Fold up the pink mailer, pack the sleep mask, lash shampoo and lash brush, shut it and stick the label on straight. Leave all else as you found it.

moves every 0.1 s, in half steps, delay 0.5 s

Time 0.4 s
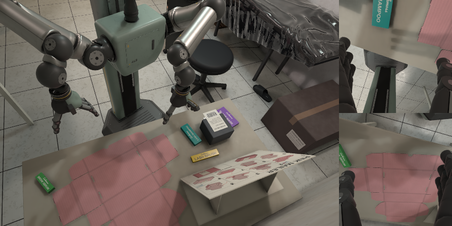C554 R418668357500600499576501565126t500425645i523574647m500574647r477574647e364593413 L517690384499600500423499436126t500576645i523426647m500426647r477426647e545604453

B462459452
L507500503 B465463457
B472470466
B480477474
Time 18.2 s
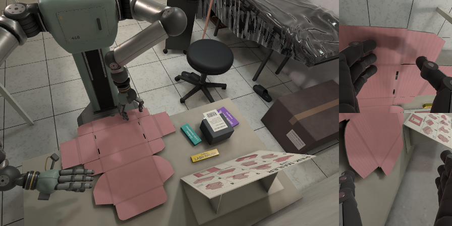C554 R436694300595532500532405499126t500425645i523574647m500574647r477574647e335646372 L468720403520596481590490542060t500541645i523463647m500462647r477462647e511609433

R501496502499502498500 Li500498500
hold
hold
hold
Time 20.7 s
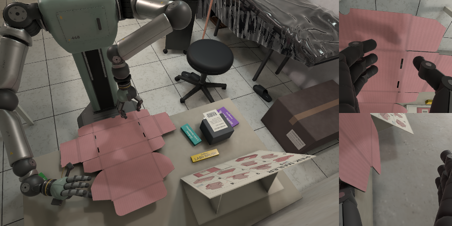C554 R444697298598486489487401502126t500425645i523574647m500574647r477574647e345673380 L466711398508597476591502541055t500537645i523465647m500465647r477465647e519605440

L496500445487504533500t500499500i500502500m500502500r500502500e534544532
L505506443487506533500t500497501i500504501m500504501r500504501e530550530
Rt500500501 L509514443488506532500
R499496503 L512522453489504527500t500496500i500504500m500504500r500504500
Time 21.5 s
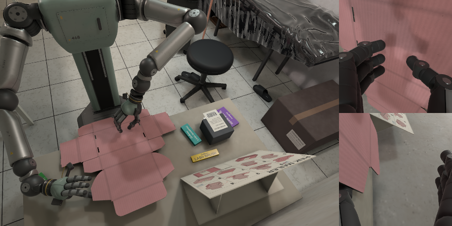C554 R444697298598487489487401502126t500424644i523574647m500574647r477574647e345673380 L463710372461582459580552529030t500525645i523477647m500477647r477477647e536622456

Rt500501500 L499530503t500508503i500497501m500497501r500497501
L499524506t500508503
Lt500512504
Rt500502501 L496514505t500515505
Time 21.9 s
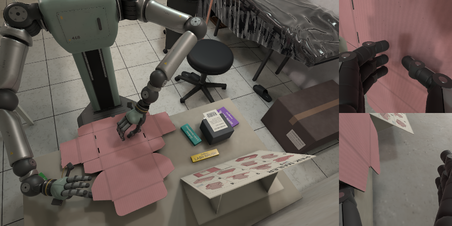C554 R444697298598487489487401502126t500424645i523574647m500574647r477574647e345673380 L464716368454577456575560526015t500515642i523483646m500483646r477483646e537630456

Lt500517506
Lt500519506
L496520505t500521507
L496526505t500523507
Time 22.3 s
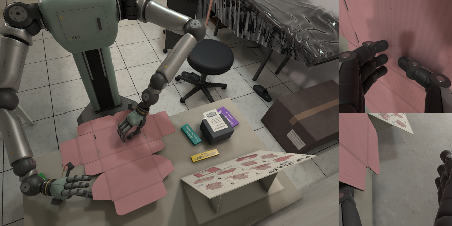C554 R444696298598487489487401502126t500424645i523574647m500574647r477574647e345673380 L465718367454577456575560526014t500512641i523481647m500480647r477480647e537631456

L496526505t500525507
Lt500528508
Lt500530508
Rt500501500 Lt500532508
R499492503i500499500m500499500r500499500 Lt500533507
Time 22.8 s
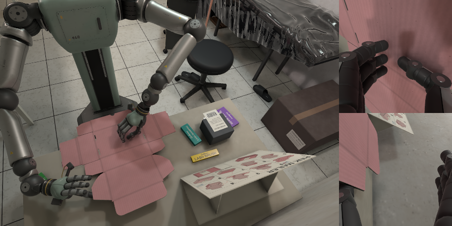C554 R444696298598487489487401502126t500424645i523574647m500574647r477574647e345673380 L465718367454577456575561526014t500512641i523480647m500480647r477480647e537632456

R496462512501486504500t500500499i500495500m500495500r500495500 Lt500534507
R493430525500474510500t500499500i500492500m500492500r500492500 Lt500535507
R489420537503468512500i500490500m500490500r500490500 Lt500536507
R486430546512468514500t500501501i500490500m500490500r500490500 Lt500537506
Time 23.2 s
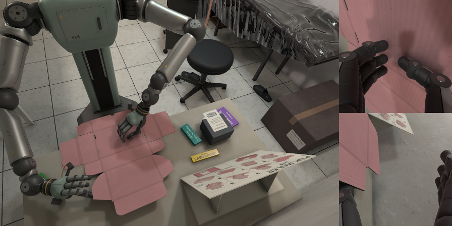C554 R444696299598487489487401502126t500425645i523574647m500574647r477574647e346673379 L464718367454577456575560526015t500513642i523480647m500480647r477480647e537631456

R483450550517468515500t500509503i500501500m500501500r500501500 Lt500537506
R485472552519470516500t500519506i500499502m500499502r500499502 Lt500538506
R487486555521472517500t500529507i500493503m500493503r500493503 L499532506t500538506
R487496560522472519500t500529504i500488502m500488502r500488502 Lt500539505
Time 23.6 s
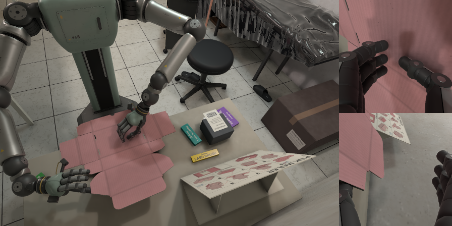C554 R443684304600492504492400500125t500422644i523565647m500565647r477565647e340664376 L464718367454577456575560526016t500514642i523480647m500480647r477480647e537631456

R493508561522474519500t500523501i500490501m500490501r500490501
R496514561517476522500t500516499i500492500m500492500r500492500 Lt500539505
R502520564503482525500t500512497i500493499m500493499r500493499 Lt500539505
R507522563484486526500t500509497i500492499m500492499r500492499
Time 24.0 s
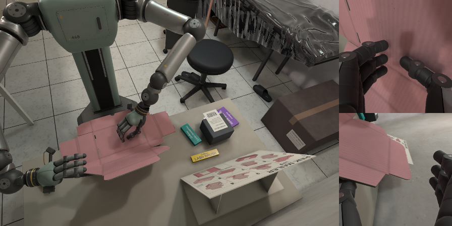C554 R439677316597502526505401486107t500437649i523561649m500561649r477561649e335653373 L464717367454577456575561526018t500516642i523480647m500480647r477480647e537631456

R500524553476488526500t500505496i500495498m500495498r500495498e479438497
R494526538478490527500t500472495i500509498m500511498r500511498e491438497
R483526514483494524500t500465494i500511498
R465522495492496520500t500464493i500510499 Lt500537505
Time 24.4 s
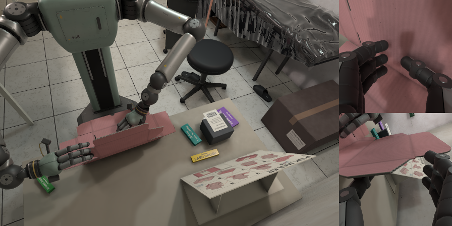C554 R437680329590514542525405479071t500461650i523549649m500549649r477549649e333646372 L464717367453577456575561526019t500517642i523480647m500480647r477480647e537631456

R464530493508496519500t500474493
R474534498520496518500t500493498
R487542502519498514500t500506503
R499548503515500507500t500511504i500498501 Lt500536505
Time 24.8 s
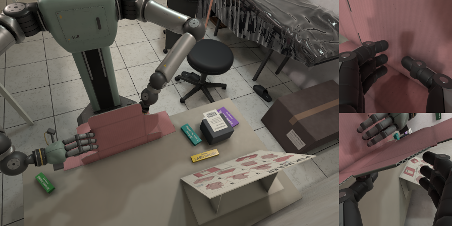C554 R435685337582536544542409496086t500449646i523555647m500553647r477553647e330635372 L464717367453576455575561526020t500518642i523480647m500480647r477480647e537631456

R506548501506502498500
R509542496495504489500i500497501
R510528490481504484500i500496501
R513512484470502482500 Lt500536506
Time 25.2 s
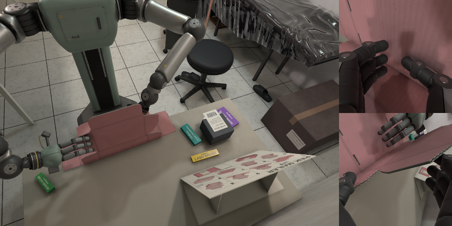C554 R429694337576541550553416488106t500433643i523560646m500557647r477557647e334634371 L464717367453576455575561526020t500518642i523480647m500480647r477480647e537631456

R516502484466498479500t500501500i500496500
R520500486466496479500i500496500 Lt500535506
R525500487468492481500
R534500489470488482500i500497500
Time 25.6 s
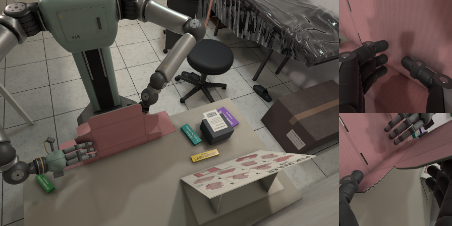C554 R431701335581537546546411492100t500439645i523560647m500557647r477557647e335641371 L464717367454577456575561526020t500518642i523480647m500480647r477480647e537631456

R547502494478486486500t500502500
R556502500487484492500
R559500508501480497500
R548496510512480504500t500500501i500502501m500502500r500502500
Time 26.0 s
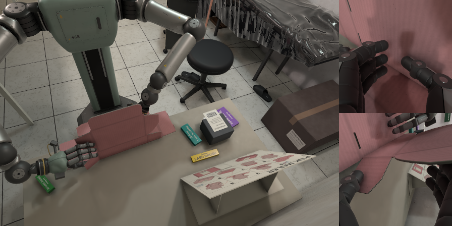C554 R434701332584536541533407514100t500439645i523557646m500557647r477557647e334643371 L464717367454577455575561526020t500518642i523480647m500480647r477480647e537631456

R511494498516496509500t500496501i500507501m500505500r500505500
R470490484514512510500t500495500i500509500m500505500r500505500
R444490475511516509500t500496500i500508500
R438490473508512509500i500505499
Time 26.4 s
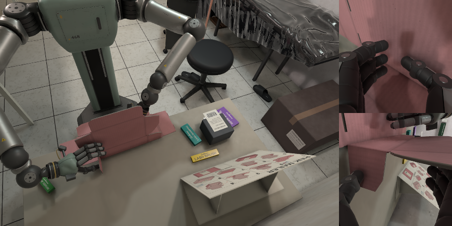C554 R445702333581534548524406526099t500440645i523555646m500557647r477557647e349645370 L464717367454577456575560526019t500518642i523480647m500480647r477480647e537631456

R429490471508508509500t500499500i500503499
R419490471508504509500i500500499
R414488469508500509500i500498500
R416488473507496510500
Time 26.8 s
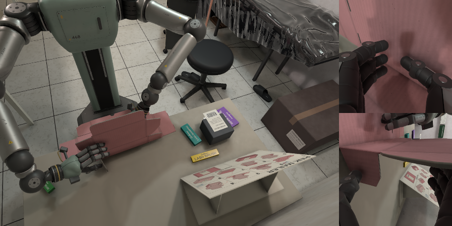C554 R441700330580534549530406515108t500436645i523563647m500562647r477562647e349644369 L464717367454577456575561526019t500517642i523480647m500480647r477480647e537631456

R450492483 Lt500537505
hold
hold
hold
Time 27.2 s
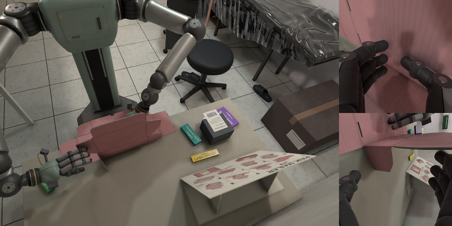C554 R424698324580536548537407508110t500435645i523564646m500562647r477562647e344640370 L464717367454577455575561526019t500517642i523480647m500480647r477480647e537631456

hold
hold
R502502499
R501504497
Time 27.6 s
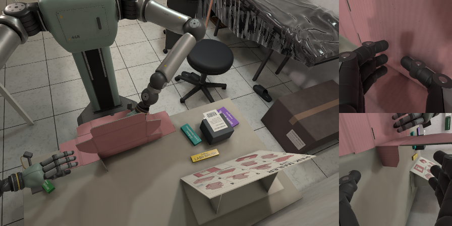C554 R418696322578538550539408508110t500435645i523564647m500562647r477562647e344639369 L464717367454577456575561526019t500517642i523480647m500480647r477480647e537631456

hold
Lt500538505
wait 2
R477502537492488498500t500503500i500497500m500498500r500498500
R456502574483476500500t500505500i500495500m500496500r500496500
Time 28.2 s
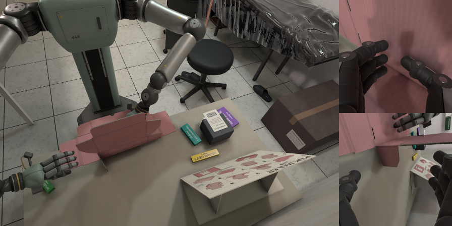C554 R418697321578538550539408508110t500435645i523564647m500562647r477562647e345640369 L464717367454577456575561526019t500517642i523480647m500480647r477480647e537631456

R456498581477472501500i500495500
R474498571476472504500t500503500i500495500m500496500r500496500
R491498564478474510500t500502500i500495500m500496500r500496500
R500496560476476514500t500502500m500496500r500496500
R504494558475476517500t500503500
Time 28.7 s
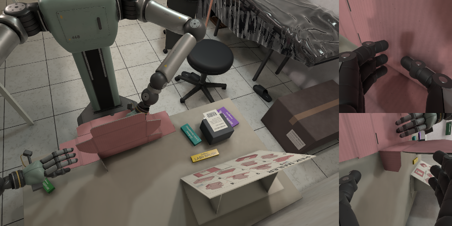C554 R412697331572542555538410520104t500438645i523560647m500560647r477560647e337634370 L464717367454577456575561526019t500518642i523480647m500480647r477480647e537631456

R508496555475478517500t500503500
R515496553476478519500t500503500i500497500m500498500r500498500e522450507
R517496549476478519500t500500499i500499500m500499500r500499500e521462505
R518496548475476517500t500501500e522468504
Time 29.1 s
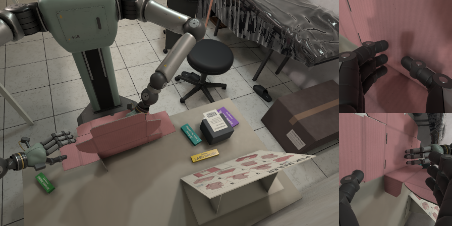C554 R409697346558558558538418544097t500441645i523555647m500556647r477556647e331618373 L464717367453576455575561526020t500518643i523480647m500480647r477480647e537631456

R521496544474476515500i500501500e521474503
R524498542475476513500t500501500e522484500
R523500540475474510500e521492498
R523504537477472506500e519500496
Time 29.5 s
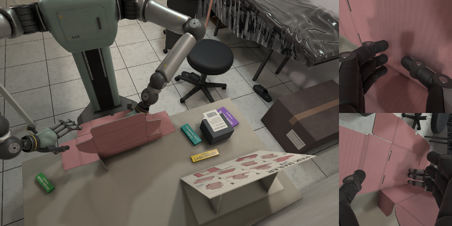C554 R411697356542573554539432562093t500443645i523553647m500554647r477554647e334607375 L464717367453577455575561526020t500518642i523480647m500480647r477480647e537631456

R525506536476472504500e521504495
R524508535477472501500e522496497
R524508535477472501500
R524510532477472499500
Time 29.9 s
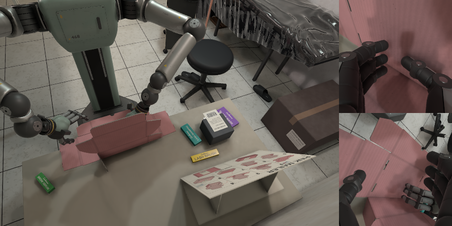C554 R416696365526586544532449580093t500444645i523554647m500554647r477554647e338603375 L464717367453576455575561526020t500518642i523480647m500480647r477480647e537631456

R525512534477472499500
R523514533476472497500
R521514531476474497500
R520516530476474497500
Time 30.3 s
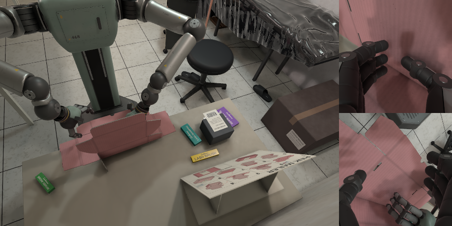C554 R421699374515594530511468594092t500444645i523554647m500554647r477554647e343602375 L464717367453576455575561526020t500518643i523480647m500480647r477480647e537631456

R519520528473474496500
R518522526473476496500
R518522526472476495500
R514526524472478495500e542492505
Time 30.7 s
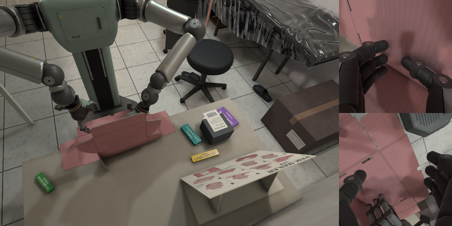C554 R426701380512598517493484598092t500444645i523554647m500554647r477554647e349598375 L464717367453576455575561526020t500518643i523480647m500480647r477480647e537631456

R510530522471482493500
R505532518468486493500
R501534516466490492500
R496540512464498490500
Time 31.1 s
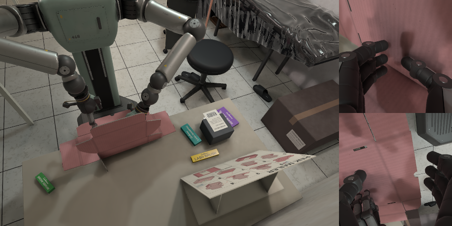C554 R430706386513599499473505596092t500444645i523554647m500554647r477554647e357597376 L464717367453576455575561526020t500518642i523480647m500480647r477480647e537631456

R496544505467502487500
R504542488468502485500
R509532474474502486500
R508516480484502491500e526532499
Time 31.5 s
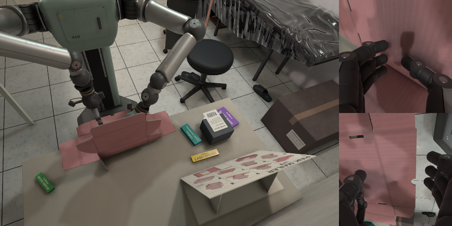C554 R432713390520595477464529589092t500444645i523554647m500554647r477554647e369597377 L464717367453576455575561526020t500518643i523480647m500480647r477480647e537631456

R502506492
hold
hold
hold
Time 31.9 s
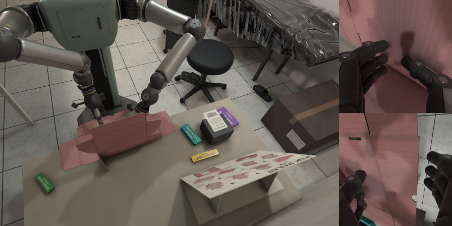C554 R433722388529584454470553579092t500444645i523554647m500554647r477554647e384606378 L464717367453576455575561525020t500518642i523480647m500480647r477480647e537631456

hold
R499500498
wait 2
R502482492496500498500
R504464485492500496500
R504458485
R506458484501500502500
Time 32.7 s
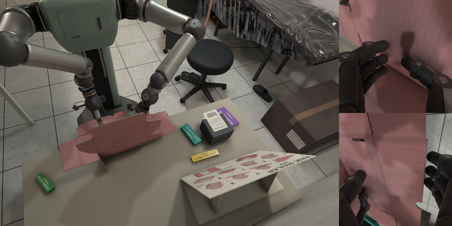C554 R433722387529583453471554579092t500444645i523554647m500554647r477554647e384608377 L464717367453576455575561525020t500518643i523480647m500480647r477480647e537631456

R510464476513500508500
R515472468524498510500r500496500
R517480464531498513500i500499500m500497500r500495501
R518490463533498513500r500493501e448496492
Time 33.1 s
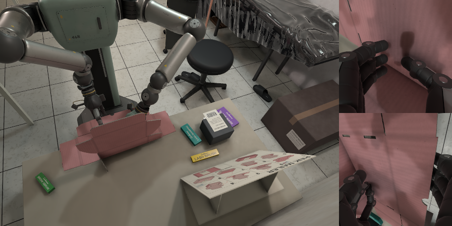C554 R434715385530581451471557577094t500444645i523554647m500555647r477557646e383603378 L464717367453576455575561525020t500518643i523480647m500480647r477480647e537631456

R518498466533498513500i500498500m500495500r500492501e469502494
R518500466533496513500i500497501m500495501r500492501
R518506466533498513500r500492501
R517512469533498513500i500496501m500495501r500492501
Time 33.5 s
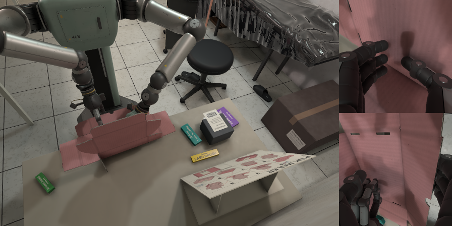C554 R435710381524590464466543584095t500444645i523556646m500557646r477559646e370598376 L464717367454576455575561525020t500518643i523480647m500480647r477480647e537631456

R514516474533498513500m500495501
R510516476533498513500i500496500r500494501
R504520478533498513500m500496501
R503520479531498513500
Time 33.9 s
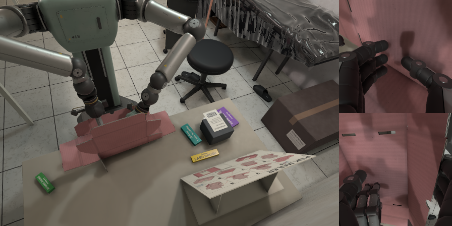C554 R438710375514598488461517591094t500444645i523556646m500556646r477556646e366600375 L464717367453576455575561525020t500518643i523480647m500480647r477480647e537631456

R500514486518498509500i500498501r500496501
R500508493r500497501
Rm500499500r500498501
Ri500499500r500499501
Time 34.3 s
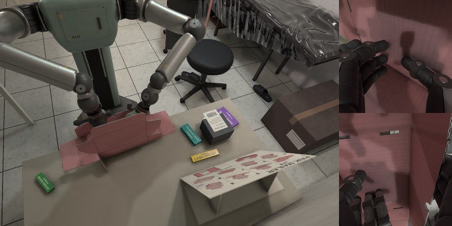C554 R440712371503599514459489590092t500444645i523553646m500553647r477552646e372605374 L464717367453576455575561525020t500518643i523480647m500480647r477480647e537631456

hold
R499512498r500499500
R499518498m500500501r500499500
R499522498502500499500i500500501m500500501
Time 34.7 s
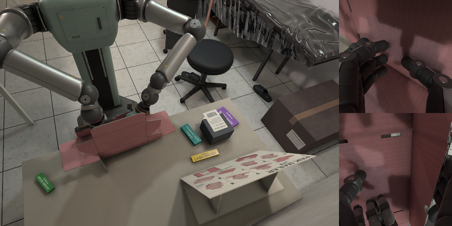C554 R440714370499598522459480589091t500444645i523553647m500552647r477552647e377608375 L464717367453576455575561525020t500518643i523480647m500480647r477480647e537631456

R499522498i500500501m500501500r500499500
R499526498i500499500m500499500r500500499
R497532499i500499500r500501500
R497532502
Rt500497501i500499500m500499500
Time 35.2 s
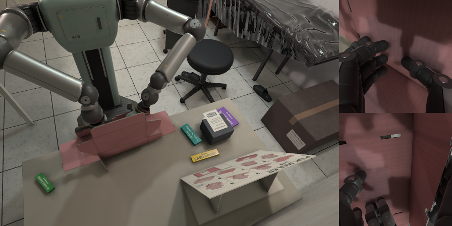C554 R440716370499598522459480589092t500444645i523553647m500554647r477553647e377609374 L464717367453576455575561525020t500518643i523480647m500480647r477480647e537631456

Rt500496501 Lt500537505
hold
Rt500495501r500499500 L500532507t500538504i500498500m500498500r500498500
Rt500494501 L499514506504498499500t500543503i500495500m500495500r500495500e498496497
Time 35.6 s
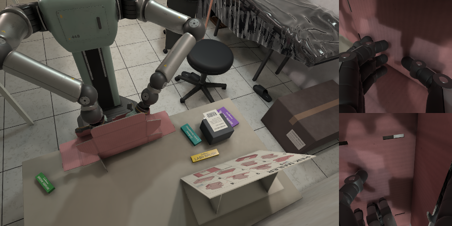C554 R441716370501598519459483590090t500447644i523554647m500554647r477554647e376609374 L464717367454576455575561525020t500518643i523480647m500480647r477480647e537632456

L502494506t500547501i500491500m500491500r500491500
Rt500493501 L522488514508496494500t500548498i500489500m500489500r500489500
Rt500492501m500499500 L546492524512498492500t500544495i500488500m500488500r500488500
L570502539517500486500t500538494i500488500m500488500r500488500
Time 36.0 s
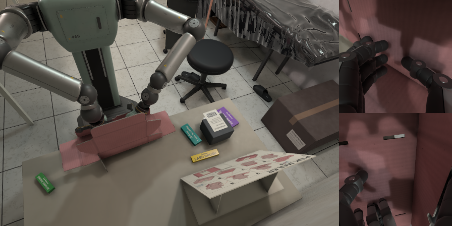C554 R441717370502598518459485590090t500447644i523554647m500554647r477555647e376609374 L464717367453576455575561525020t500518643i523480647m500480647r477480647e537631456

Rt500491501 L588514551521502481500t500533493i500488500m500489500r500489500e511466526
Rt500490500e520518501 L594520556522502480500t500529492i500488500m500488500r500488500e510466525
Rm500500499 L597520557524502479500t500527492i500489500m500488500r500488500
R496530501t500490500 L597520553526502477500t500526492i500489500m500488500r500488500
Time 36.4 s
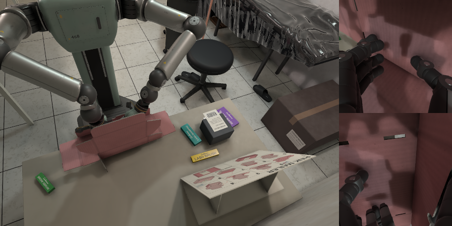C554 R441717370502598518459485590089t500447645i523554647m500554647r477554647e375609374 L466712368456578456576559528053t500542646i523471647m500471647r477471647e538627458

L592516546526500475500t500521494i500488500m500488500r500488500
Rt500489499 L580508535525498473500i500490499m500491499r500491499
Rt500488499m500500501 L565496524524498471500t500491505e474462469
Rt500487499 L556492518523498470500t500478508i500497500m500497500r500497500
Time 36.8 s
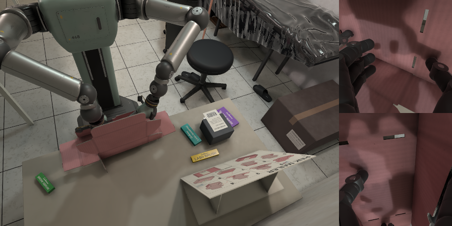C554 R441716370502598517459485590090t500446645i523554647m500554647r477554647e376608374 L484712379467589468584543534088t500563642i523457647m500457647r477457647e540619463

Rt500486499 L552490513523498467500t500477507i500499500
L552492505523498467500t500484504
Rt500486498 L555492489521498471500
Rt500485498 L558494458514500481500
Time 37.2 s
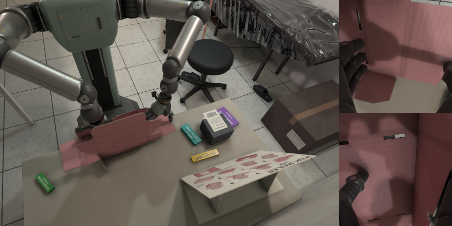C554 R441716370502599517459485590089t500447646i523554647m500554646r477554647e375608374 L502715388484598485589521540124t500585636i523444647m500444647r477444647e538613461

L560500428
Rt500485498 L554506409e443520435
Rt500485498 L543508407e435532430
Rt500484498 L511510413496500505500e447546444
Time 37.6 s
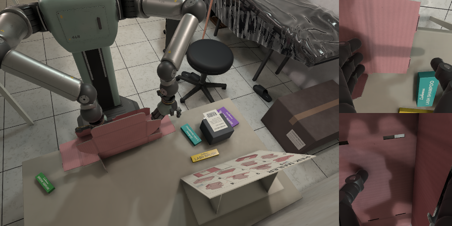C554 R441716370502598517459485590090t500447645i523554647m500555647r477554647e375608374 L515713391507600502590493542103t500563644i523442647m500442647r477442647e529608450

L479518427492500513500e467554462
Rm500499500 L454524451486500522500e500536493
L448522477484500526500
L466512514491500518500
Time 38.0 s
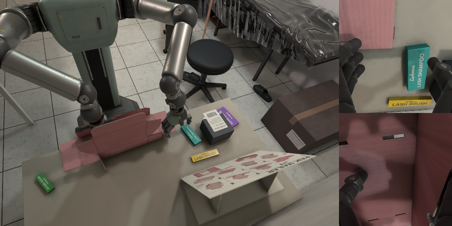C554 R441717370502598517459485590092t500445645i523554647m500555647r477554647e375608374 L528713373512599506590487541101t500560645i523442647m500442647r477442647e517612436

L490504548
Rr500499499 L483498560494500499500
L465496563488500496500
Ri500499500 L445496557480500492500
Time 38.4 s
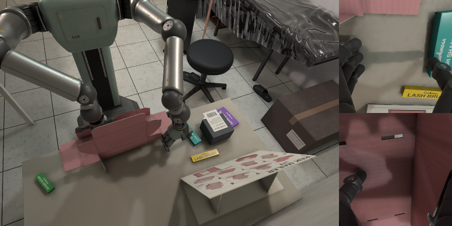C554 R441717370502598517458485590092t500444645i523554647m500554647r477554647e375608374 L519717361497600498591504542101t500560645i523442647m500442647r477442647e516620433

L431496552477500491500
Rr500500501 L421496544481500494500e523494533
Rr500501501 L417500535489502495500i500499500e499490503
L421502508492502496500
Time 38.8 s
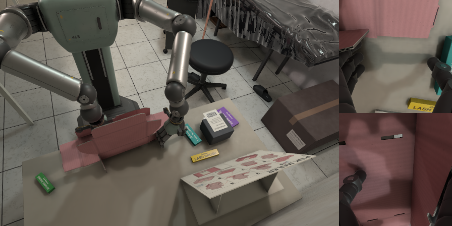C554 R441717370502598517458485590093t500444645i523554647m500554647r477553646e375608374 L515717373497600492591506542101t500560645i523442647m500442647r477442647e529618446

L432504481491500497500
L456506464493500497500r500499499
Rt500487498 L480506460r500498499
Rt500489499r500499500 L498504465
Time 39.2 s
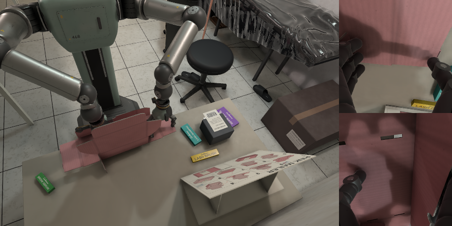C554 R441717370502598517459485590093t500444645i523554647m500554647r477554646e375608374 L501716382502598479591507541101t500560645i523443647m500442647r477442647e534616454

Rt500490499 L508502473501500502500
L521500488505500504500r500498500
Rt500491499 L532500505509500503500
L536498517511500505500
